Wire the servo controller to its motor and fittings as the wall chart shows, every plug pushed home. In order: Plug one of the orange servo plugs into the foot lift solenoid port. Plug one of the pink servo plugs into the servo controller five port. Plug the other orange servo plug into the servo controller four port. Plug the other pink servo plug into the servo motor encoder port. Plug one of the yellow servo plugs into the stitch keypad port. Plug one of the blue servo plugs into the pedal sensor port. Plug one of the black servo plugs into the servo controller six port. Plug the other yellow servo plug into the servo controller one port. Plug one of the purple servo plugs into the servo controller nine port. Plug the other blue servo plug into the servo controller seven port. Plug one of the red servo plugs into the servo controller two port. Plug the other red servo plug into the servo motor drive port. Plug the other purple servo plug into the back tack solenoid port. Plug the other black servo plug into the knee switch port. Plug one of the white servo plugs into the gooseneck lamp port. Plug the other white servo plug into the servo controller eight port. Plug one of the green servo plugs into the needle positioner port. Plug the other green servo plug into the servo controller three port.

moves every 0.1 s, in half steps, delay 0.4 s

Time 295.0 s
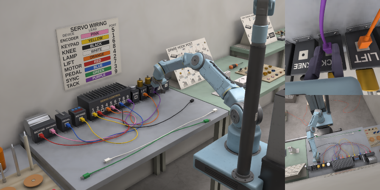C524 R508712734472591531425500434021e573637661

R580490466500556500500
R576498470500558500500e486448456
R574500470500560500500
R572500472500558500500
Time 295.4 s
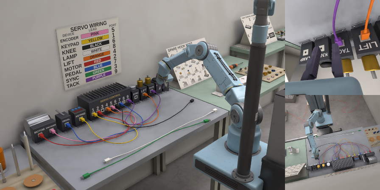C524 R520703726480591537412500453025e577620655

R572502472498558500500
R574502472498558500500
R578506470500558498500
R580512472500554498500
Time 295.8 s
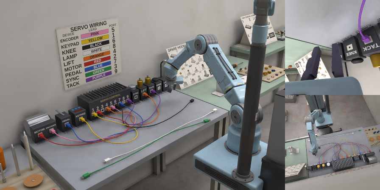C524 R537702720498590543400500495025e575607645

R578522480500548500500
R560532494500536500500
R530536506500520498500
R512526506
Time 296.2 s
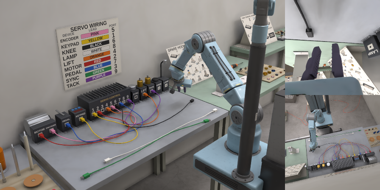C524 R553703713516590540407500538025e570602638

hold
R500498500
hold
hold
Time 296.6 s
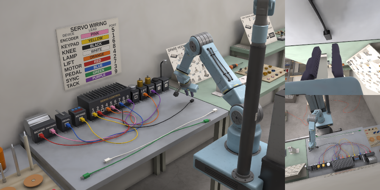C524 R564709712525590535418500558025e568605638

R500500500
R504516506
R514542514
R518554520498502502500
R516546518
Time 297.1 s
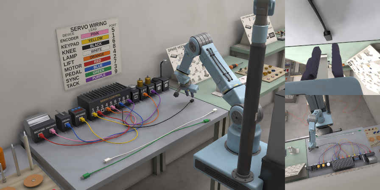C524 R564710712525590535419500558025e568605639

R510528510500500500500
R502510504
hold
hold
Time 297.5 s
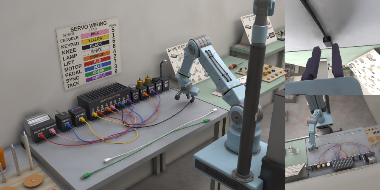C524 R566716714525590535419500558025e567610643

R500500500500500500475
hold
hold
hold
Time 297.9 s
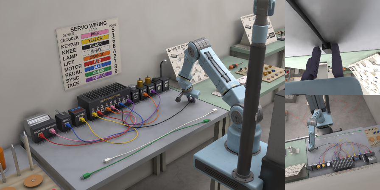C524 R568721716525591534419500559025e567613645

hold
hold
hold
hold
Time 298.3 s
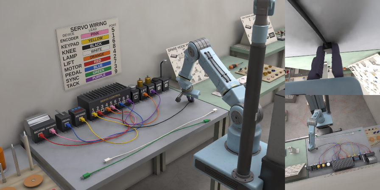C524 R568721716525591534419500559016e567613645

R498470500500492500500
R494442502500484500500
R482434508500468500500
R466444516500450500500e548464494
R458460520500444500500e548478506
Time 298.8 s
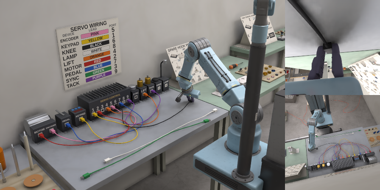C524 R568720716525591534418500558016e567613645

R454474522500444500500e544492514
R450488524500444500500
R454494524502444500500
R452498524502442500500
